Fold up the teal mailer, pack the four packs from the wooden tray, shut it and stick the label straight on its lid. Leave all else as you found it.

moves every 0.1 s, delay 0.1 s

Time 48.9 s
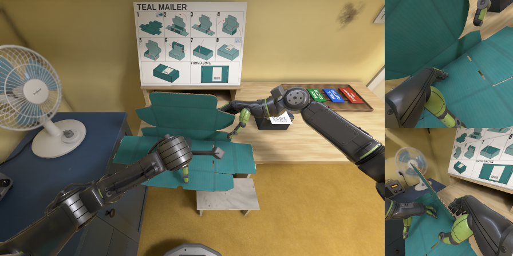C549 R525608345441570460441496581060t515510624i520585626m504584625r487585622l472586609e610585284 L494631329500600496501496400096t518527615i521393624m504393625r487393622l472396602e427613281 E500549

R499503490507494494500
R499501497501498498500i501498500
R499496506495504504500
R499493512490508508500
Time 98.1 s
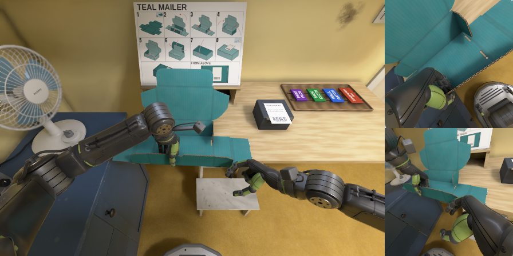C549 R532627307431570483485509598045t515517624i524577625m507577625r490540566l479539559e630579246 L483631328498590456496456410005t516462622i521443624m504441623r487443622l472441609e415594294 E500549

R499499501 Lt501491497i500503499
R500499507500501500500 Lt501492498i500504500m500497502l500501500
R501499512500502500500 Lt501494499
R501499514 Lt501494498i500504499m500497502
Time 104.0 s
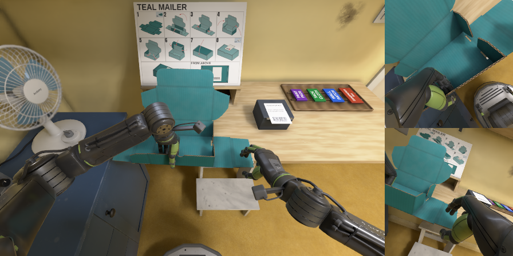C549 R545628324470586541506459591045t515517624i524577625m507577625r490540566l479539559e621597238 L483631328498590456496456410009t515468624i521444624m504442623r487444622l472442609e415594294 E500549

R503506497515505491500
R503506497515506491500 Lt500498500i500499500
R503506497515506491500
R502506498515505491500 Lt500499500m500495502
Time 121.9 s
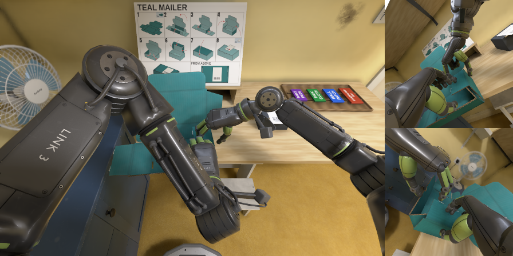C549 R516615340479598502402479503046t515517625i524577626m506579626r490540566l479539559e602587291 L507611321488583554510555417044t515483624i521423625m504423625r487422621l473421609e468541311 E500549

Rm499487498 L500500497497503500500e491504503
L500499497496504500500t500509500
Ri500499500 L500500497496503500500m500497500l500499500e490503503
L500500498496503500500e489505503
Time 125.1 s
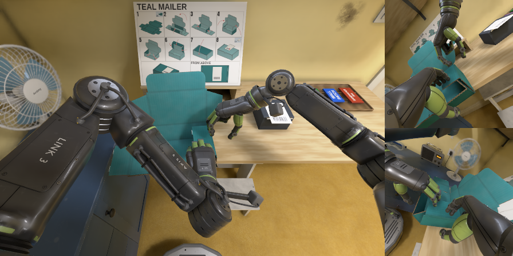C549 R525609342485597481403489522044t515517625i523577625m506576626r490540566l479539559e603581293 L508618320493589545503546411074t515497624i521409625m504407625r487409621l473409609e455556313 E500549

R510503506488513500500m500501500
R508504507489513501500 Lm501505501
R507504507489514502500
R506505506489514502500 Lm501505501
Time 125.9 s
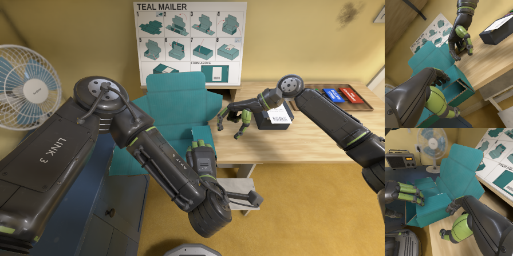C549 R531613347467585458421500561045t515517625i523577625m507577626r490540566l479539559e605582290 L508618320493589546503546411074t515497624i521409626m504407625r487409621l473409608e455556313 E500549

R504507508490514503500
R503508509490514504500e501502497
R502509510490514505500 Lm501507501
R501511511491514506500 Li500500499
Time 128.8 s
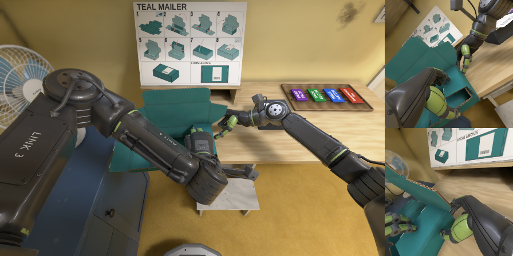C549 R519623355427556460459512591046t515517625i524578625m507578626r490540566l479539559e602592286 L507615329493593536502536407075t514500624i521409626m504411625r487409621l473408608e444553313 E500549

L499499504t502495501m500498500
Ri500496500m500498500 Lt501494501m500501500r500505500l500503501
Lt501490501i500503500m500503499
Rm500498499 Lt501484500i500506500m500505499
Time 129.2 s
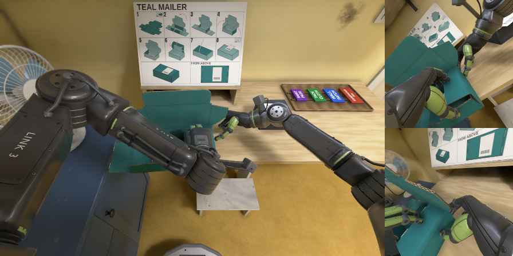C549 R520622353427556460459512591046t515517625i524578626m507578626r490540566l479539559e603592285 L507615331494594534502534406076t514500624i521409626m504408626r487410621l473409609e442552313 E500549

Ri499496500 Lt502484500i500506500
Li500504500m500504500r500502500l499500499
Lt502492500m500503500r500504500l499502499
Ri500495499m499498500 L498500500500500499500t501497500i500499500
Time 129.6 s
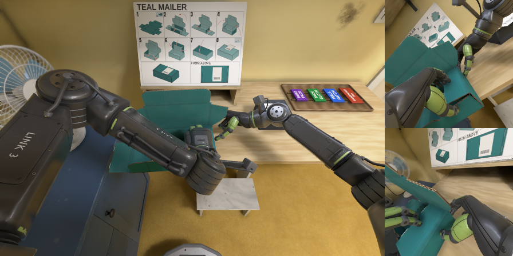C549 R520622353427556460459512591046t515517625i523578626m506577625r490540566l479539559e603592285 L507615331494594534502534406063t514492625i521415626m504413625r487414621l473413610e442552313 E500549

L497501500498502498500t501499500i500498500m500501500l500501499
L495502500496504496500t501499500i500497500
Rm500499500 L494504500496503495500t501499500m500499501
L495505500495501495500t501499500i500498500
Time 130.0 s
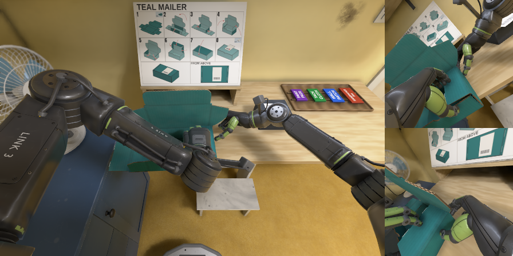C549 R519622353427556460459512591044t515517625i523576625m506576625r490540566l479539559e603592285 L506616331498595531500531405065t514494624i521414626m504415625r487417621l472415609e438552313 E500549

Rm501500500 L496506500494501495500
Rm501501501 L497506501495501495500t500499500m500499500
Ri501498500 L497506501495501495500
Rm500501500 L497507501494501496500
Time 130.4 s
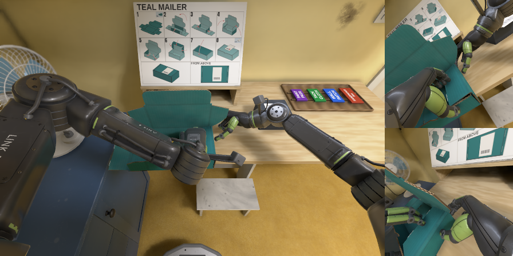C549 R519622353427556460459512591044t515517625i523576625m506576625r490540566l479539559e603592285 L505618332506597523501523403068t515496624i521412626m504414626r487417621l473415609e431554312 E500549

L498507501494501496500
L499506500496501496500t500498500
hold
hold
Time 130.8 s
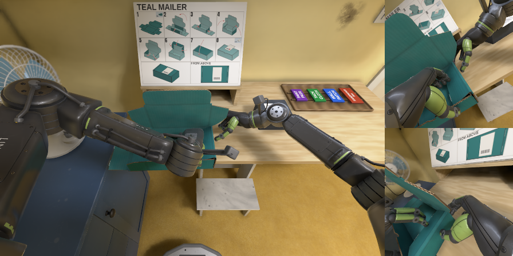C549 R520622353427556460459512591045t515517625i524576625m506577625r490540566l479539559e603592285 L505620332512598516500516401070t515497624i521411626m504413625r487417621l473415609e426556311 E500549

hold
hold
R498500498 L499504500498500497500e497500499
L500507500496500495500
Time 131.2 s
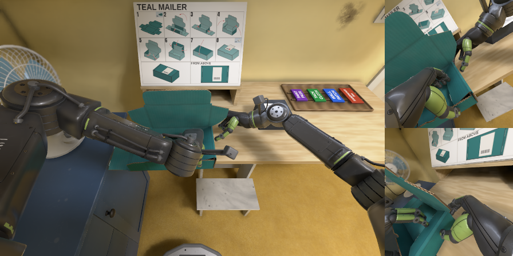C549 R520622353427556460459512591045t515517625i524576625m506577625r490540566l479539559e603592285 L505621332513598515500515401071t515498624i521411626m504413625r487417621l473415609e426556311 E500549

L501507500495501494500
R498500498i499498500 L502507501495501494500
L503507501495500494500
R497500498i499498499 L504507500496500494500
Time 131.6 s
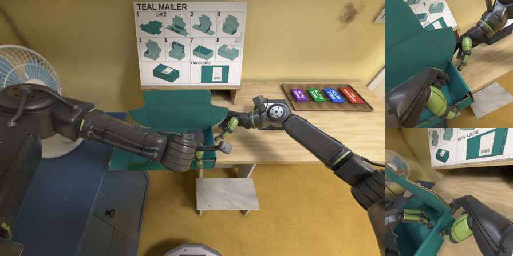C549 R520623353427556460459512591046t515517625i524577625m506577625r490540566l479539559e603592285 L506623332522597508500508400071t515498624i521411626m504413625r487417621l473415609e423557310 E500549

R497500498 L505506499497500495500
L505505499498500496500
R498500498i501498500 L506504499498501496500
R498501498 L506503498499501496500
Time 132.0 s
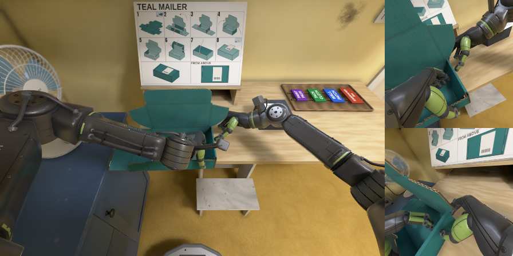C549 R519623353427556460459512591046t515517625i523577625m506577625r490540566l479539559e603592285 L509626333529596504501504400071t515498624i520411626m504413625r487417621l473415609e421561309 E500549

L506503498499500496500
R497500497 L505503498499500497500
Ri500497501
L502500499
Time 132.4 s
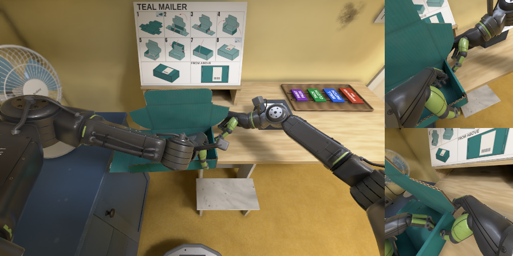C549 R519623353427556460459512591046t515517625i524577625m506577625r490540566l479539559e603593285 L511627332534594503501503400071t515497624i520411626m504413625r487417621l473415609e421563308 E500549

hold
hold
L503500499
R497501498 L505500499
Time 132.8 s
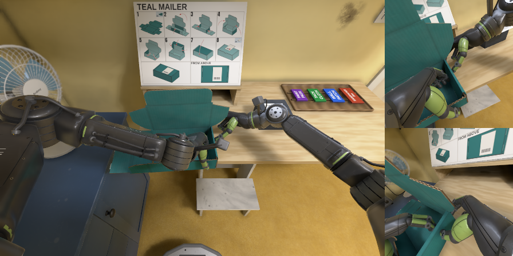C549 R519623353427556460459511591046t514517625i524577626m506577625r490540566l479539559e603593285 L511627332534594503501503400071t515498624i520411626m504413625r487417621l473415609e421563308 E500549

R496501497t501501499i500496499 L507500499499501499500
Rt502501499 L507500500
L506501500
Rt504502500 L504502499
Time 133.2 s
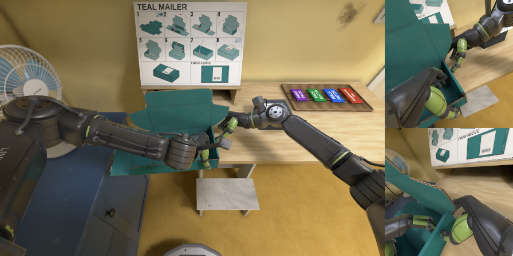C549 R519623354427556460459512591047t513516624i524577625m506577625r490540566l479539559e603593285 L513627333534594503501502400071t515498624i519411625m504413625r487417621l473415609e422564309 E500549

Rt504502501 L503503499
Rt505502501m500499500 L503505499500501500500
Rt505503501 L503505499
L503505499
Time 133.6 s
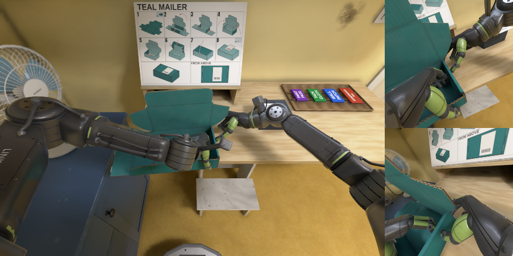C549 R519623354427556460459512590046t513516624i524577625m506577625r490540566l479539559e603593286 L513627333534594503501503400071t515498624i519411625m504413625r487417621l473415609e423564309 E500549

Rt506503501
hold
hold
R495498497495502500500t507503500
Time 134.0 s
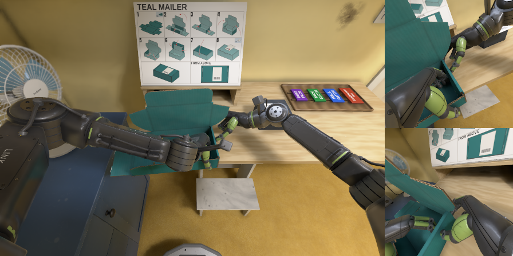C549 R519623354428556460459512590046t513516625i524577625m506577625r490540566l479539559e602593286 L513628333534594504502503400071t515498624i519411625m504413625r487417621l473415609e423565309 E500549

R496496498491503501500 L502503499
R497494499489503502500
R497493499489502503500t509503500
R496493498490502503500t510503499m500497499
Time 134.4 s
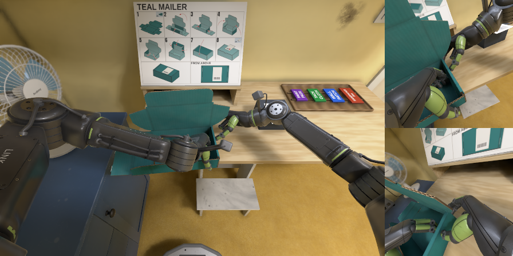C549 R520622354425550455461523589047t512516625i524577625m506578626r490540566l479539559e602592287 L513628333534594503501503400071t515498624i519411625m504413625r487417621l473415609e423565309 E500549

R494493498491502502500t511503499
R493493497493502502500i499496499
R492494497495501503500t512504500m499495499
R491496496t503505500i500497500m500497499
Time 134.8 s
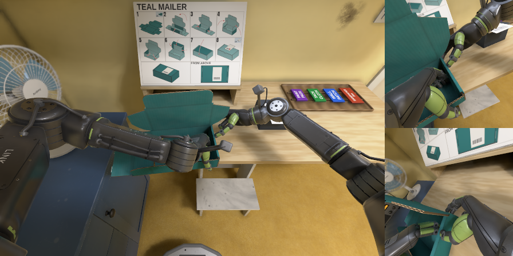C549 R519619354423542452463531587048t517515624i524576625m506580625r490540566l479539559e601591288 L513628332534594503501503400071t515498624i519410625m504413625r487417621l473415609e423565309 E500549

R490498496t497508499i500497500m500496499r500500498l500500498
Ri500498500r500500497
Rt496505500l500500497
Rr500500497
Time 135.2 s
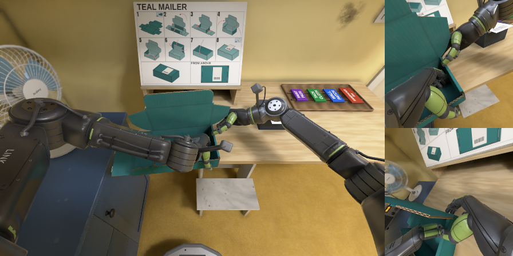C549 R517618354422540452463532587043t519519624i523575625m506579625r490540564l479539558e600591289 L513629332534594503501503400071t516498624i519410625m504413625r487417621l473415609e423565309 E500549

Rr500500497l501501498
Rt497503500i500499500m500497500r500500497l501501498
R497503496t497502500m500498500r500501498l500501498
R497504496500500500500t497501500
R497505496t496500500i500499500m500498500r499501501l500500501
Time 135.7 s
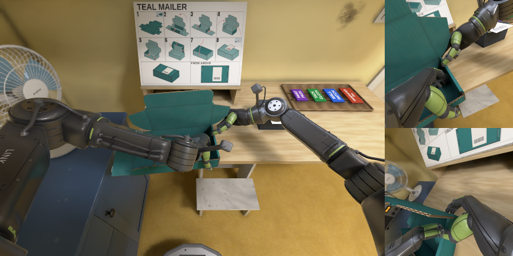C549 R517619354422540452463532587044t519519624i523575625m506580625r490541560l479540554e600591288 L513629333534594503501502400071t516497624i519411626m504413625r487417621l473415609e423565309 E500549

R498505496t496499500i500499500 L501500499
R498505497r500500502l500499502
R498505497i500499500r500500502
R498504497t496500500
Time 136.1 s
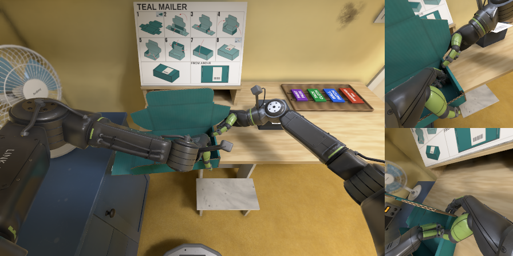C549 R517620354422540452463532587045t519518624i524576625m506579625r490541562l478540556e600592288 L514629333534594502501502400069t516497624i520413626m504413625r487417621l473415609e423565309 E500549

Rt496501500
hold
Rt496502500r500500499
hold
R499499496
R500496497
R503497498501499499500t496500500 L500499499
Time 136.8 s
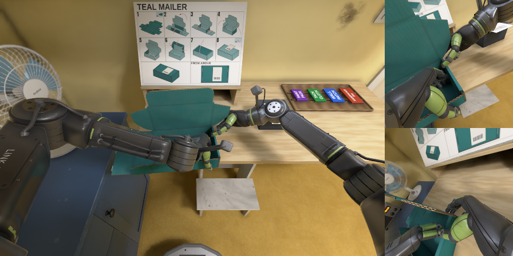C549 R517620354422540452463532587045t519518625i524576625m506580625r490541562l478539556e600592288 L514629333534594502501502400069t516497624i520413626m504413625r487417621l473415609e423565309 E500549

R505499498503498498500i500499500r500500501 L499498499
R504502498505498498500t497499500m500499500 Le500495501
R501504498505499498500l501500501
R498505498504499499500r500500501 L501498499
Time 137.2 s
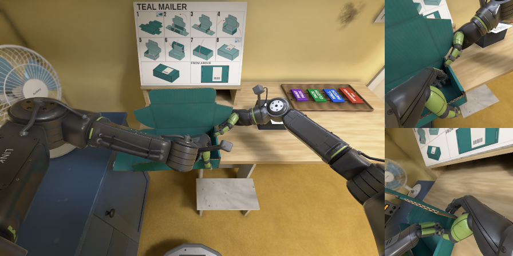C549 R519619354423543453462530588045t519518625i524577625m506579625r490541563l478539556e601591288 L514628332534594503501503400068t516496624i520413626m504413625r487417621l473415609e423564309 E500549

R497506497504499499500 L502497500
R495506497m500499500 L502497500
R495505497t493503499i500498500m500498500r500500499 L503497500
R494504497t493504499l500501499 L504497500
